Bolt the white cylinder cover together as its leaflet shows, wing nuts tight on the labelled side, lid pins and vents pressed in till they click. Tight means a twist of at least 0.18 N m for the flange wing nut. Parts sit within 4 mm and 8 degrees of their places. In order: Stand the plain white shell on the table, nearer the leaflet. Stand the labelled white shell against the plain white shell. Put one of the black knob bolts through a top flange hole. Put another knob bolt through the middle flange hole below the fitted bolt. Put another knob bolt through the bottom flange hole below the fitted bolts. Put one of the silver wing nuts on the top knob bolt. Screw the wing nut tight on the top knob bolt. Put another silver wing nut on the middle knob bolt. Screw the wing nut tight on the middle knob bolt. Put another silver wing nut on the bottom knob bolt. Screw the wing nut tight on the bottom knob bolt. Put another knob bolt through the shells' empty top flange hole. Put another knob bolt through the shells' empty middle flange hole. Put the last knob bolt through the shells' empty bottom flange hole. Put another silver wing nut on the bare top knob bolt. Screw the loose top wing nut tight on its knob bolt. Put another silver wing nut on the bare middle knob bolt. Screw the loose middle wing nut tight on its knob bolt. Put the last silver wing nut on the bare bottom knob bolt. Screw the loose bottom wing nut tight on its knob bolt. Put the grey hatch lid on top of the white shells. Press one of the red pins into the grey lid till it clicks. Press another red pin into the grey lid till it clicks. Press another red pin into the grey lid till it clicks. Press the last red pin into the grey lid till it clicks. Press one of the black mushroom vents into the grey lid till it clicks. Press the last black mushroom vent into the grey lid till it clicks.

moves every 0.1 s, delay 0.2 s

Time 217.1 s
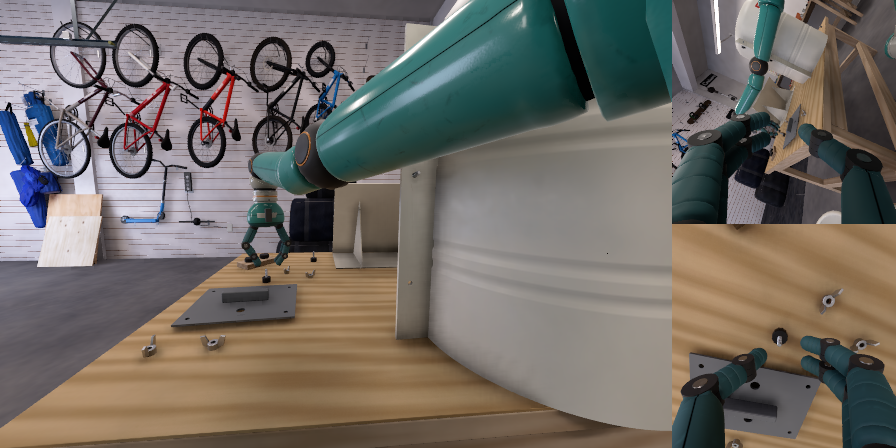C506 R456541390500600500591500542034t500474645i512525647m488525647e498487329 L391524252581499559523593471028t500524646i512478647m488479646e370466180 E466506

R495506500t500502500i500498500m500498500
R496511500t500506499i500495499m500495499e500482501
R497514499t500499500i500500501m500501500e501493500
R499510499i500501500m500501500
Rt500498501
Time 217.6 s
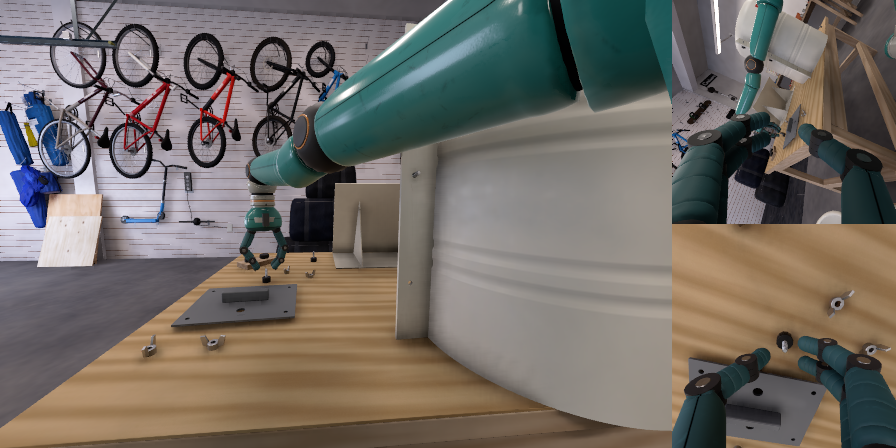C506 R454545390500600500590500543026t500478645i512521646m488521646e497481329 L391524252581499559523593471028t500524646i512478647m488479646e370466180 E466506

Ri500501500
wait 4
R501500500
Re501508499
hold
hold
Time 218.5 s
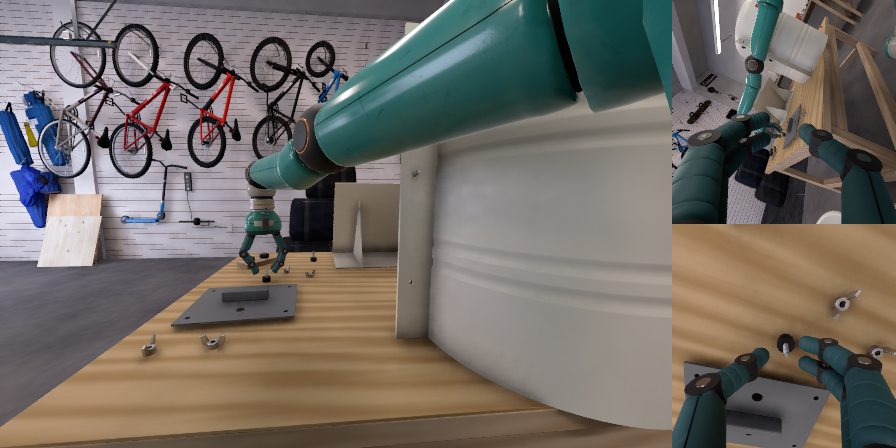C506 R454546389500600500590500543029t500476646i512523646m488522646e497482329 L391524252581499559523593471028t500524646i512478647m488479646e370466179 E466506

hold
R500487501t500504500i500496500m500496500
R500477501t500505500i500495500
R500483500t500505500i500495500m500495500
R501496499t500505500i500495500m500496500
